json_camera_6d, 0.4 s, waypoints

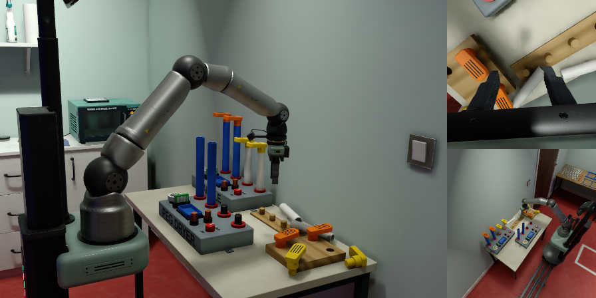R 175 100 1586, -3 98 22, 3 -22 98, 57. Base. Camera 662, 2 -98 -22
{"arm": {"position": [0.175, 0.100, 1.586], "rotation": [-0.999, -0.032, 0.020, 0.026, -0.219, 0.975], "gripper": 0.057}, "base": [0.000, 0.000, 0.000]}

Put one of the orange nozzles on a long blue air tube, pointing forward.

{"arm": {"position": [0.282, 0.195, 1.538], "rotation": [-0.974, 0.034, -0.223, -0.225, -0.220, 0.949], "gripper": 0.057}, "base": [0.000, 0.000, 0.000]}
